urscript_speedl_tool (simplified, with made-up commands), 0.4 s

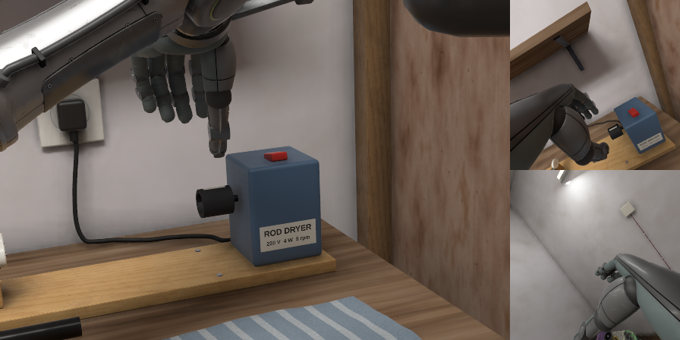R 956 72 541, -19 18 97, 94 -25 23, 114, tips 18 -13 147, 25 124 148, 5 125 149, -15 125 145, -33 123 122. L -60 165 847, 1 94 35, 33 33 -89, 60, tips 18 -17 148, 25 -95 149, 4 -95 149, -15 -96 145, -33 -98 130. Camera 1180, -1 25 97, 100 5 0

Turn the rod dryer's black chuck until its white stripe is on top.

right: speedl(in_tool([-0.001, 0.001, 0.000, 0.00, 0.00, 0.00]), a=5)
right: rq_move(0)
right: set_thumb([0.000, 0.000, 0.000])
right: set_index([0.000, 0.000, 0.000])
right: set_middle([0.000, 0.000, 0.000])
right: set_ring([0.000, 0.000, 0.000])
right: set_little([0.000, 0.000, 0.000])
left: speedl(in_tool([0.000, 0.014, -0.022, 0.08, -0.02, 0.02]), a=5)
left: rq_move(94)
left: set_thumb([0.000, 0.008, 0.000])
left: set_index([0.000, -0.008, 0.000])
left: set_middle([0.000, -0.008, 0.000])
left: set_ring([0.000, -0.006, 0.000])
left: set_little([0.000, -0.008, 0.000])
